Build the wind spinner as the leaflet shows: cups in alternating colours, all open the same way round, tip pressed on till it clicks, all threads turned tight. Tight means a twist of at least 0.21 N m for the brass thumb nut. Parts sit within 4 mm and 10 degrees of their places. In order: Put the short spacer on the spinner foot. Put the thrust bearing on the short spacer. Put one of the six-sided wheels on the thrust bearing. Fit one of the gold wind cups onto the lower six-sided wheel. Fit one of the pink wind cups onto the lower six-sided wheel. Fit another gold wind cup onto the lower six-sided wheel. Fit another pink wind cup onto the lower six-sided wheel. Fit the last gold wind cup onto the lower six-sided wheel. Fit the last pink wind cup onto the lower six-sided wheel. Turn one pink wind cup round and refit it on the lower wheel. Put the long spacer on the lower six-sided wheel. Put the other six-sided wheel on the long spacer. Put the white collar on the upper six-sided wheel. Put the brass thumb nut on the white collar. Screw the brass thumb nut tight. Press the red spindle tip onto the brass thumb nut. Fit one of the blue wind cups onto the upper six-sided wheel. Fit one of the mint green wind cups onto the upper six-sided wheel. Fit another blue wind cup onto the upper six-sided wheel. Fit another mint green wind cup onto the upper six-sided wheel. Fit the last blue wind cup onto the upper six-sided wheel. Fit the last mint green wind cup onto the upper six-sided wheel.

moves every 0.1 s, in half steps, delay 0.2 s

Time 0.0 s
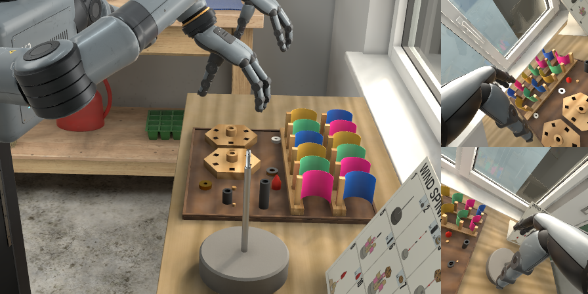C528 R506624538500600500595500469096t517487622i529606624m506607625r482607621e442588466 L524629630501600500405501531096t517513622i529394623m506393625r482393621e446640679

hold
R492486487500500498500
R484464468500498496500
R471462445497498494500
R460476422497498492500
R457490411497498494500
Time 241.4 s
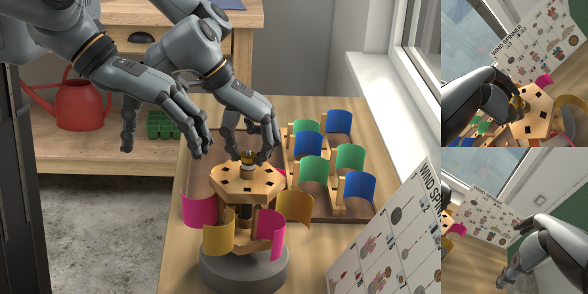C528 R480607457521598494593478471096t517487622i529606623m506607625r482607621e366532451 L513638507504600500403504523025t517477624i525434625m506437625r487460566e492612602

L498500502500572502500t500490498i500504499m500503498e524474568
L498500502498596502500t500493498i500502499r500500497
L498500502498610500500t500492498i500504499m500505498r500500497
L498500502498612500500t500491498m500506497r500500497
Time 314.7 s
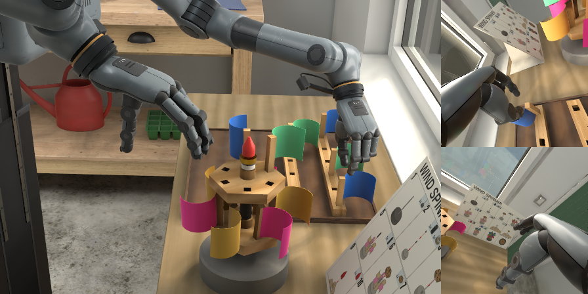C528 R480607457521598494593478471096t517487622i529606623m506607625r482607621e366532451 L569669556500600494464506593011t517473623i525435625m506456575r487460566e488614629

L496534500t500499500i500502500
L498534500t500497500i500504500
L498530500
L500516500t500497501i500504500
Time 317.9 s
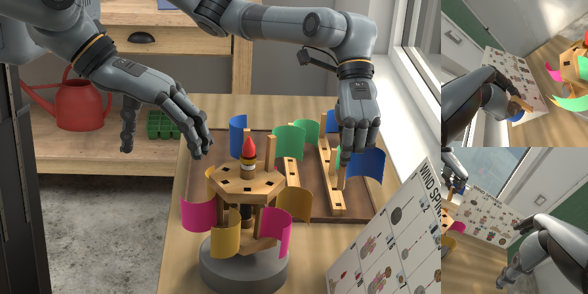C528 R480607457521598494593478471096t517487622i529606623m506607625r482607621e366532451 L555639511500600495493505600000t515465623i524445625m506455564r487458557e499604604

L409456477500514500500t507482494m500500499r500499500
L411466479500516500500
L427490483500514502500
L448512488500512502500
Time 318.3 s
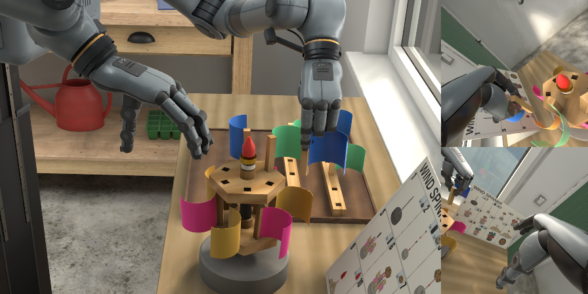C528 R480607457521598494593478471096t517487622i529606623m506607625r482607621e366532451 L536628504500600495504505600000t515465623i524444625m506455564r487458557e497606606

L475514495
L494504499
L500500500
hold
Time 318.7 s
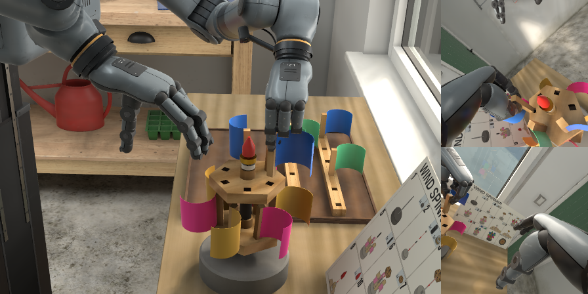C528 R480607457521598494593478471096t517487622i529606623m506607625r482607621e366532451 L524628501500600495512505599000t516465623i524444625m506455563r486457557e496608605

L500500500500502500500
L500504500498506500500
L500510500498508502500
L500514498498510502500
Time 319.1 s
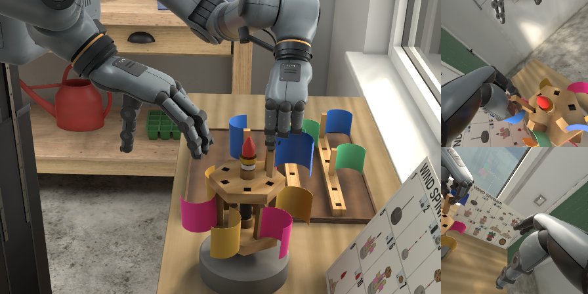C528 R480607457521598494593478471096t517487622i529606623m506607625r482607621e366532451 L524628501499600495513505599000t516465623i524444625m506455563r486457557e496608605

L500512498498510502500
L498510500
L500508500500498500500
L500506500500492500500
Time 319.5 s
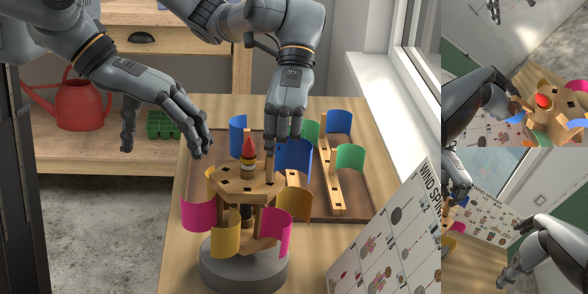C528 R480607457521598494593478471096t517487622i529606623m506607625r482607621e366532451 L524631501497600493520507598000t516465623i524444625m506455563r486457557e496608605

L500504500500490500500
L500504502500488500500
L500504502500488498500
L498508500500496498500
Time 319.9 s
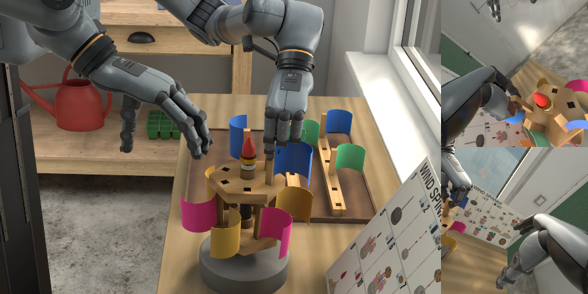C528 R480607457521598494593478471096t517487622i529606623m506607625r482607621e366532451 L524632501497600493516507599000t517465623i524444625m506455563r486457557e495609605

L500512500500506500500
L500514500500508500500
L500514500500504500500
L500508502500494500500
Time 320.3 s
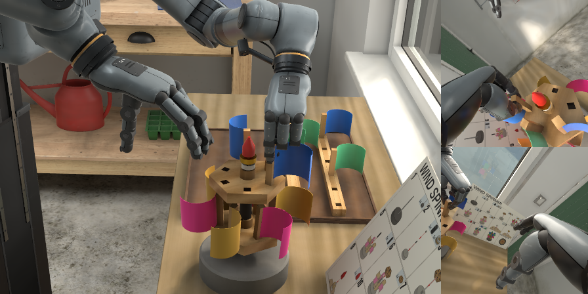C528 R480607457521598494593478471096t517487622i529606623m506607625r482607621e366532451 L524634501498600493513507599000t517465623i524444625m506455563r486457557e494610606

L503500508500484500500
L503500512500474500500
L506500513500468500500
L506500515500466500500
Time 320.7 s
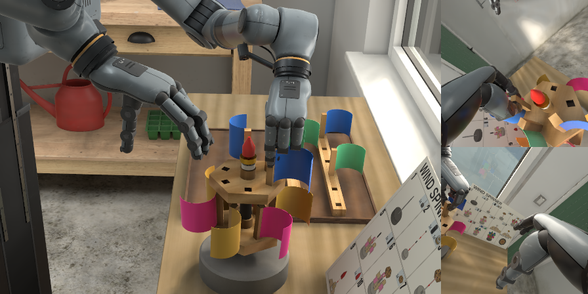C528 R480607457521598494593478471096t517487622i529606623m506607625r482607621e366532451 L524636502498600493509507599000t517465623i524444625m506455563r486457557e493611607

L504500516500464500500
L502500514500464500500
L502500514500466500500
L500500514500466500500
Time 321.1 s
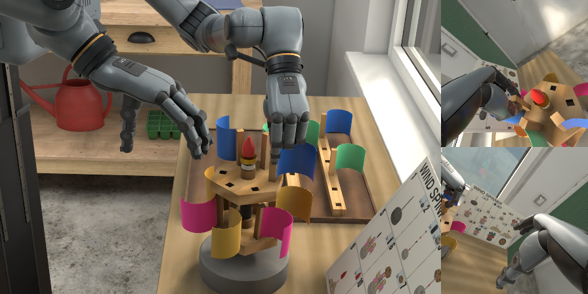C528 R480607457521598494593478471096t517487622i529606623m506607625r482607621e366532451 L525636505500600493482507598000t517465623i524444625m506455563r486457557e490615611

L500500514502464500500
L498502514502464500500
L498502514500466498500
L496500515500466498500
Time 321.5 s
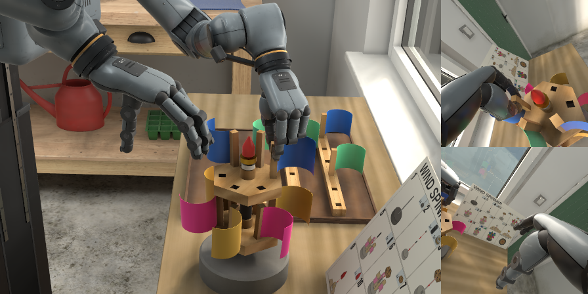C528 R480607457521598494593478471096t517487622i529606623m506607625r482607621e366532451 L526635508502600493456507590000t517465623i524444625m506455563r486457557e485620613

L496500515502464500500
L496500515502464500500
L494500513500468500500
L495500511500474500500
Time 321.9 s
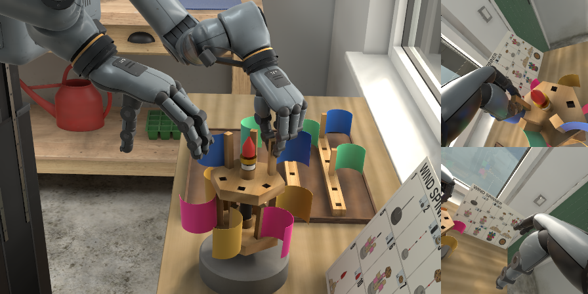C528 R480607457521598494593478471096t517487622i529606623m506607625r482607621e366532451 L525636511504600493436508577000t517465623i524444625m506455563r486457557e481623612

L497500506502482500500e498502496
L498500502502490500500
hold
L500500500
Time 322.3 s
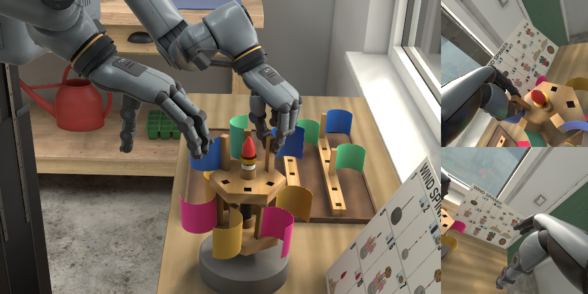C528 R480607457521598494593478471096t517487622i529606623m506607625r482607621e366532451 L524635514505600495420507559000t517465623i524444625m506455563r486457557e478625611

hold
Lt504486496i499514494
Lt501495499i499505498
Lt500501500i500499500
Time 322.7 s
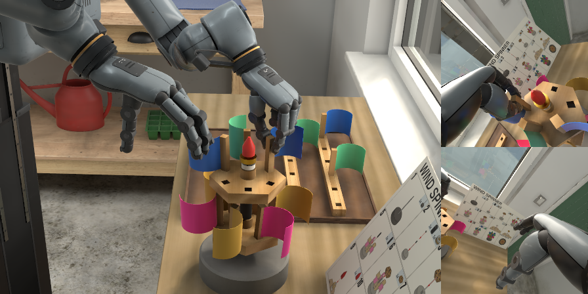C528 R480607457521598494593478471096t517487622i529606623m506607625r482607621e366532451 L524635514505600495419507558000t517465623i524444625m506455563r486457557e478625611

Lt500501500i500499500
Lt500502500i500499500
Lt500502500i500498500
Lt501505500i501493500m500500502r500501501
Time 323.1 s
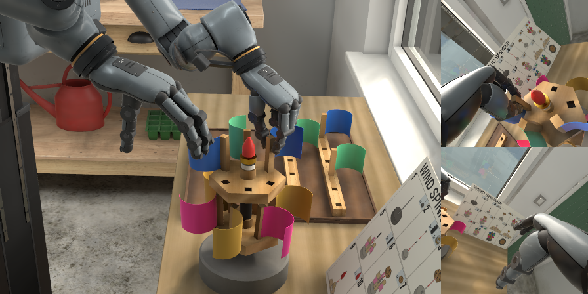C528 R480607457521598494593478471096t517487622i529606623m506607625r482607621e366532451 L524635514505600495419507558003t516468624i524442625m506455563r486457557e478625611

Lt501506500i501492500m500501506r500501505
Lt501503500m500500506r500501505
Lt500501500i500498500m500500506r500501505
Lm500500506r500501505
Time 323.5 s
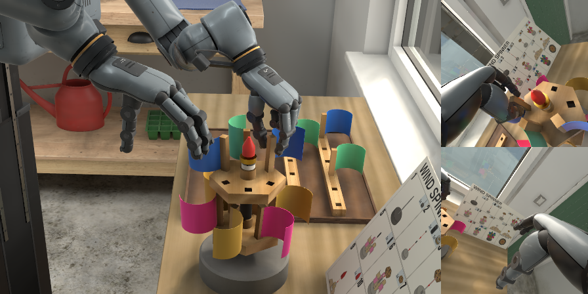C528 R480607457521598494593478471096t517487622i529606623m506607625r482607621e366532451 L524635514505600495419507558010t517472624i525436625m506456566r487458558e478625611

L500490500r500501504
L500478500m500500503
L500462500r500500501
L501450506500502500500r500500501
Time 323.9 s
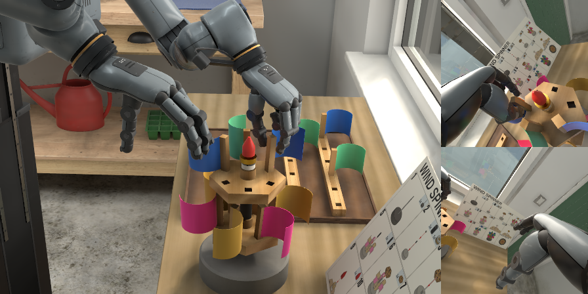C528 R480607457521598494593478471096t517487622i529606623m506607625r482607621e366532451 L524634514505600495419507558012t517473624i525434625m506456574r487460566e478625610

L505444528500508500500
L513450555500512500500
L518480580500514502500
L522510598500516502500
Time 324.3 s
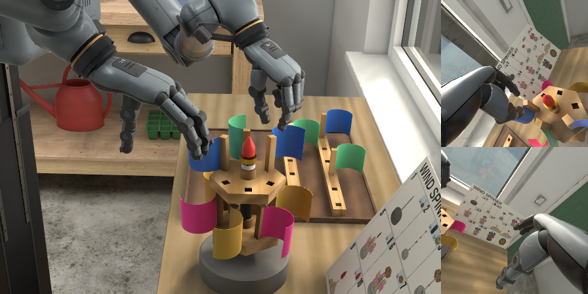C528 R480607456521598494593478471096t517487622i529606623m506607625r482607621e366532451 L525623518505600495421507561012t517473624i525434625m506456575r487460567e481623610

L525528602500516500500
L522536598500514500500
L522540596500514502500
L522542596500514502500
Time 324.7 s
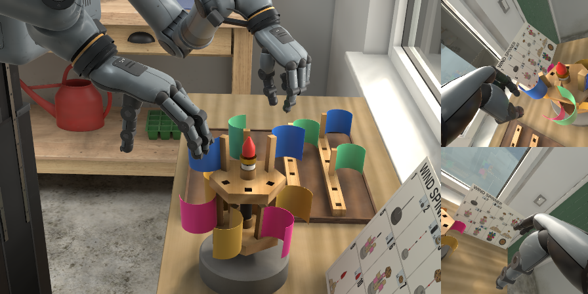C528 R480607457521598494593478471096t517487622i529606623m506607625r482607621e366532451 L529625536504600494428507569012t517473624i525434625m506456575r487460567e477624627

L522542596500512500500
L522542596500512500500
L522544598500514502500
L522544598500514502500
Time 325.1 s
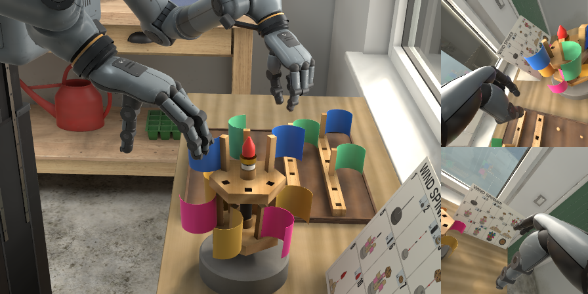C528 R480607457521598494593478471096t517487622i529606623m506607625r482607621e366532451 L535635560503600494437507577012t517473624i525434625m506456575r487460567e466623644

L522542596500512500500
L522542596500512500500
L524542596500512500500
L524544596500514500500
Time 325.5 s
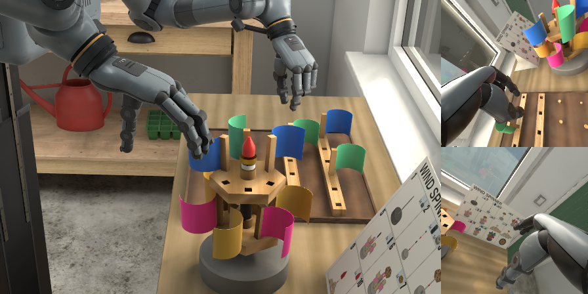C528 R480607457521598494593478471096t517487622i529606623m506607625r482607621e366532451 L539645582502600493445507583012t517473624i525434625m506456575r487460567e458619657

L522546596502514500500
L522546594502514500500e495490511
L521552590500514502500
L518558584500514502500
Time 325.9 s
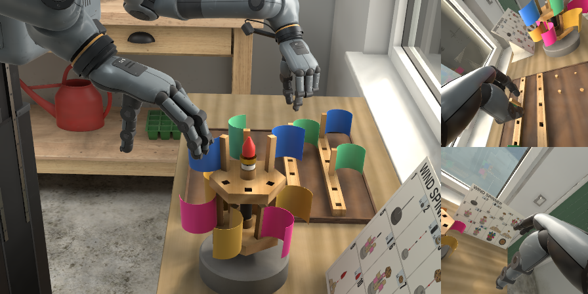C528 R480607457521598494593478471096t517487622i529606623m506607625r482607621e366532451 L544653601501600493453507588012t517473624i525434625m506456575r487460567e454614664

L516556565502512500500
L509550539502508500500
L502530518500504500500
L500508504500502500500
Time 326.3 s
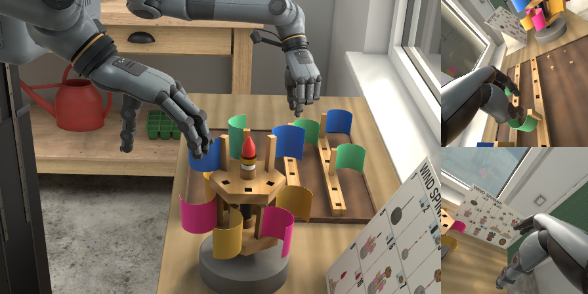C528 R480607457521598494593478471096t517487622i529606623m506607625r482607621e366532451 L548667620500600493463506593012t517473624i525434625m506456575r487460567e455613664

hold
hold
L492518501502498500500
L484536502502496500500
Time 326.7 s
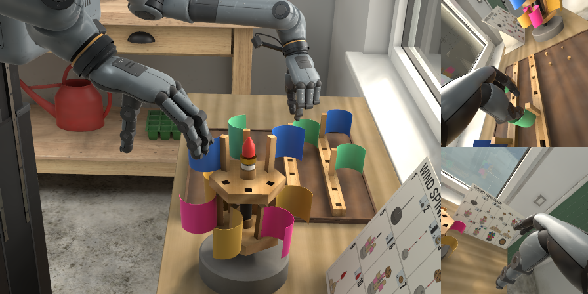C528 R480607457521598494593478471096t517487622i529606623m506607625r482607621e366532451 L548669621500600493465506593012t517473624i525434625m506456575r487460567e456614663

L488540501
L496534500t500496500i500504500
L500532498t500494500i499506500
L500528498i499506500
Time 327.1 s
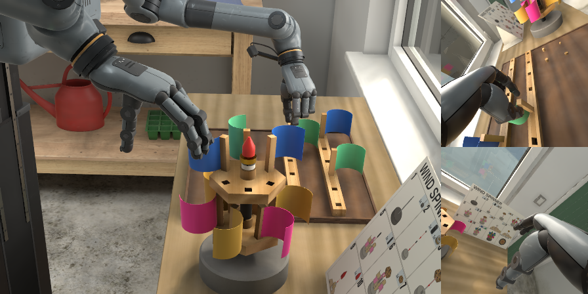C528 R480607457521598494593478471096t517487622i529606623m506607625r482607621e366532451 L546676621500600494463505593012t517473624i525435625m506456575r487460567e454615662

L500518500t500495500i499506500
Lt500495500i499506500
Lt500497500
Lt501494498i500508497r500500499
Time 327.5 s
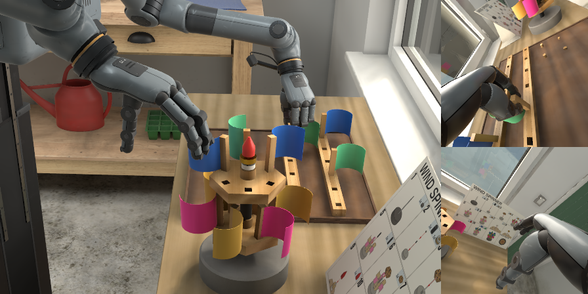C528 R480607457521598494593478471096t517487622i529606623m506607625r482607621e366532451 L546681621500600494463506593002t517467624i525441626m506456575r487460567e454617660

Lt502487495i499514493m500500497r500500497
Lt502481493i498518491
Lm500500497r500500497
L500496500m500500497r500500497
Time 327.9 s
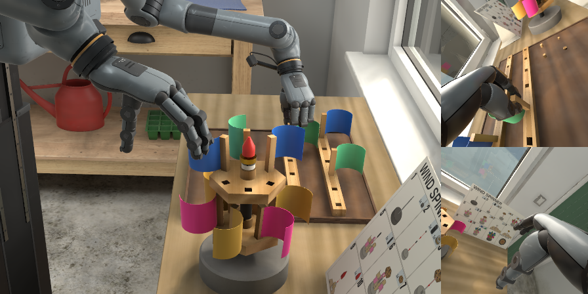C528 R480607457521598494593478471096t517487622i529606623m506607625r482607621e366532451 L546681621500600494463505593000t516466623i524444625m506456573r487460565e454617660

L498492500t504482494m500500497r500500497
L498488500m500500497r500500497
L500486500
L500482500i499518492m500500497r500499497
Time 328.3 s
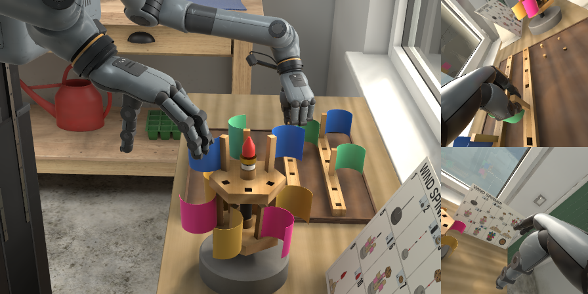C528 R480607457521598494593478471096t517487622i529606623m506607625r482607621e366532451 L546681621500600494463506593000t515465623i524444625m506456569r487460561e454617660

L500476500
L500464500
L500452498m500500497r500499499
L497436492
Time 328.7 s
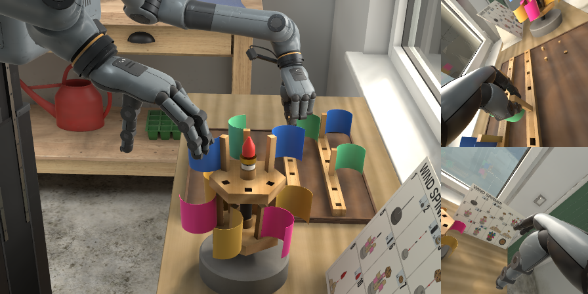C528 R480607457521598494593478471096t517487622i529606623m506607625r482607621e366532451 L546676621500600494463505593000t515465623i524444625m506456566r487459558e454616662

L496418484500504500500
L494410466500508500500
L492412449500508500500
L488422433500508502500
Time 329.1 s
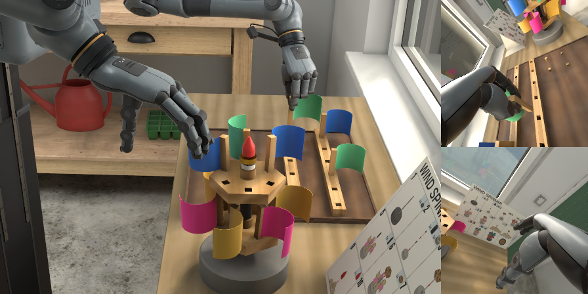C528 R480607457521598494593478471096t517487622i529606623m506607625r482607621e366532451 L545660618500600494465505593000t515465623i524444625m506456563r487458557e453612665

L487428423500510502500
L486440415500510500500
L483448409498510500500
L483454407498512500500t506482493m500499500r500499499
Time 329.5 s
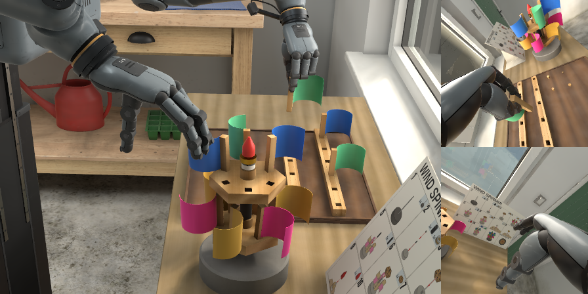C528 R480607457521598494593478471096t517487622i529606623m506607625r482607621e366532451 L542643603500600495471505596000t515465623i524444625m506456563r487458557e458609666

L482456405500512500500
L482458403500510500500
L482458403498510498500
L482458403498510498500
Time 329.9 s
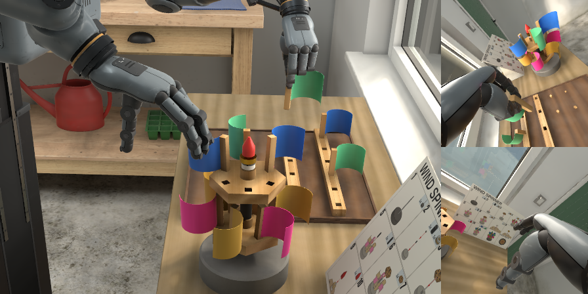C528 R480607457521598494593478471096t517487622i529606623m506607625r482607621e366532451 L539634584499600495479505598000t515465623i524444625m506455563r486457556e467609662

L480458404500510500500
L482458405500512500500
L482458405498512500500
L482458403498510500500
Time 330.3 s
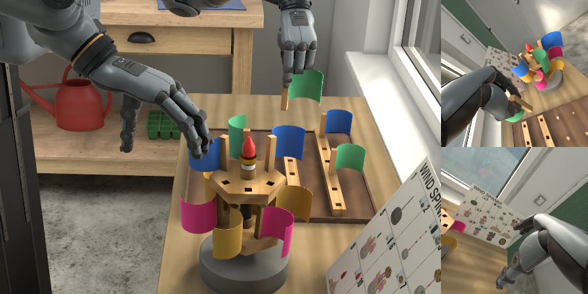C528 R480607457521598494593478471096t517487622i529606623m506607625r482607621e366532451 L534623560499600495487505599000t515465623i524444625m506455563r486457556e479608652

L482458403500510498500
L482458405500510498500
L480460404498510498500
L480466402498510498500
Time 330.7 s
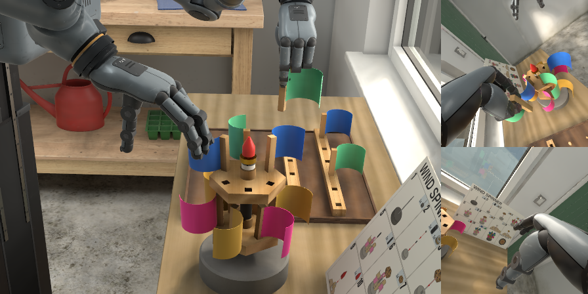C528 R480607457521598494593478471096t517487622i529606623m506607625r482607621e366532451 L531614539500600496496504600000t515465623i524444625m506455563r486457556e491606638

L482476401500512500500
L482498401500512500500t507482494
L483524407498512498500
L485556429498510498500
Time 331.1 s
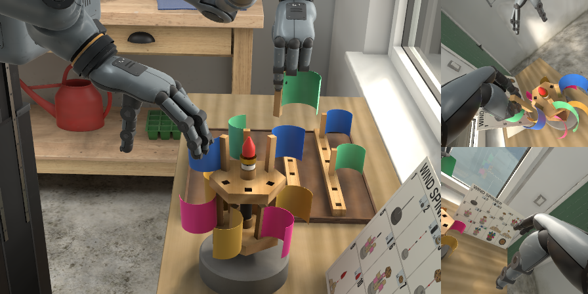C528 R480607457521598494593478471096t517487622i529606623m506607625r482607621e366532451 L526608517499600496505504600000t515465623i524444625m506455563r486457556e500601619

L490580453498508498500
L495582476
L499568494498502500500
L500540502
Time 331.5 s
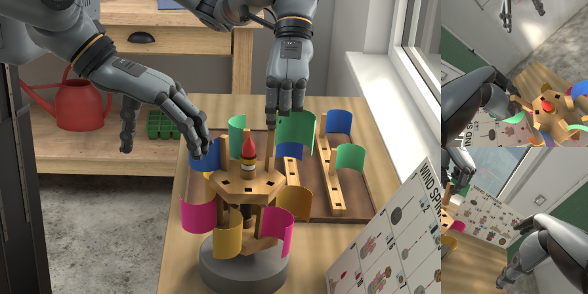C528 R480607457521598494593478471096t517487622i529606623m506607625r482607621e366532451 L523621502499600496512504599000t517465623i524444625m506455563r486457556e500602607

hold
L498502500
hold
hold
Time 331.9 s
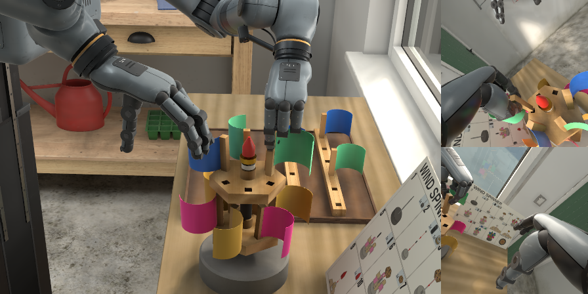C528 R480607457521598494593478471096t517487622i529606623m506607625r482607621e366532451 L524628502499600495512505599000t517465623i524444625m506455563r486457556e498605607

hold
L502506500500506498500
L502512498498512498500
L502512496498514500500
L502512498500512500500
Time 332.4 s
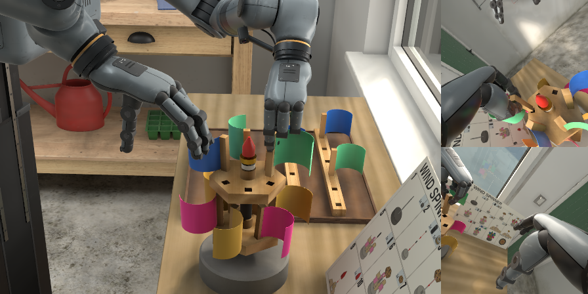C528 R480607457521598494593478471096t517487622i529606623m506607625r482607621e366532451 L524629502500600495514505599000t517465623i524444625m506455563r486457556e498605607

L502510500500506498500
L500508500
L500506502500494500500
L500504502500488500500t504482493
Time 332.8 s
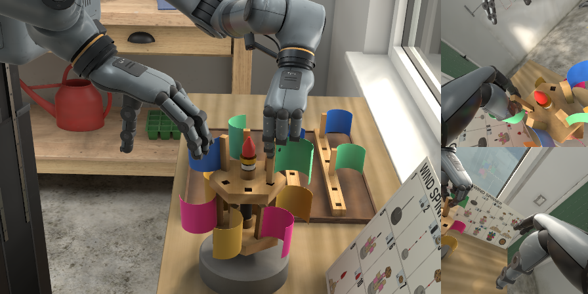C528 R480607457521598494593478471096t517487622i529606623m506607625r482607621e366532451 L524631501500600494522506597000t517465623i524444625m506455563r486457556e498605606

L500504502500486500500
L498506500500488500500
L500508500500498500500
L500510500500506500500
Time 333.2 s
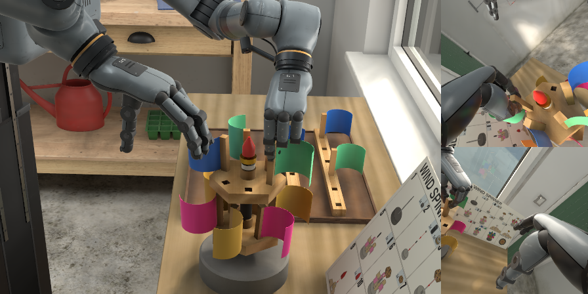C528 R480607457521598494593478471096t517487622i529606623m506607625r482607621e366532451 L524633501500600494517506598000t517465623i524444625m506455563r486457556e497607607

L500512500500508500500
L500514500
L500508502500494500500
L503502508500484500500
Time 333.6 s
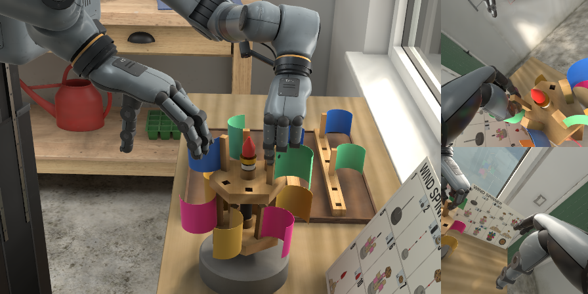C528 R480607457521598494593478471096t517487622i529606623m506607625r482607621e366532451 L524635501500600494517505598000t516465623i524444625m506455563r486457556e496607607

L505500511500474500500
L506500513500468500500
L504500514500466500500
L504500514500466500500
